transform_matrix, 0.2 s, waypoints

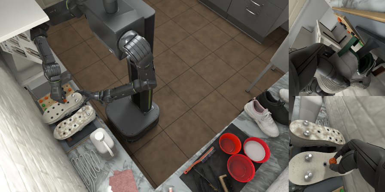R 454 -25 210, -6 0 -100, 67 74 -4, 9, tips 13 23 104, 13 51 106, 6 38 53, -8 35 47, -19 35 42. L 390 -29 125, 100 -4 7, 4 100 0, 66, tips 13 7 104, 18 -69 106, 4 -73 106, -10 -74 103, -23 -71 92. Base. Camera 463 710 1271, -32 -37 -87, -76 65 0
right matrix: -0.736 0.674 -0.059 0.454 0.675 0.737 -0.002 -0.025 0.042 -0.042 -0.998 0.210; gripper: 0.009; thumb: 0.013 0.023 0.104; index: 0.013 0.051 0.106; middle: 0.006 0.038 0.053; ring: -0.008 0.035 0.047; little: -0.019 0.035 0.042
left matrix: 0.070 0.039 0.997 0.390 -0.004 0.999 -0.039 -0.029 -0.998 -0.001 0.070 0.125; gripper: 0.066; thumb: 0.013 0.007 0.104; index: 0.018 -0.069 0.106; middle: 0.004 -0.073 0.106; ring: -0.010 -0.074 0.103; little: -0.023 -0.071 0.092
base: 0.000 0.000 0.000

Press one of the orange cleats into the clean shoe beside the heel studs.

right matrix: -0.742 0.667 -0.067 0.446 0.668 0.744 0.004 -0.024 0.052 -0.042 -0.998 0.191; gripper: 0.000; thumb: 0.015 0.036 0.101; index: 0.015 0.037 0.101; middle: 0.005 0.038 0.053; ring: -0.008 0.036 0.047; little: -0.018 0.035 0.042
left matrix: 0.070 0.039 0.997 0.391 -0.003 0.999 -0.039 -0.029 -0.998 -0.001 0.070 0.125; gripper: 0.051; thumb: 0.011 -0.026 0.106; index: 0.018 -0.050 0.103; middle: 0.004 -0.059 0.104; ring: -0.009 -0.070 0.103; little: -0.023 -0.068 0.092
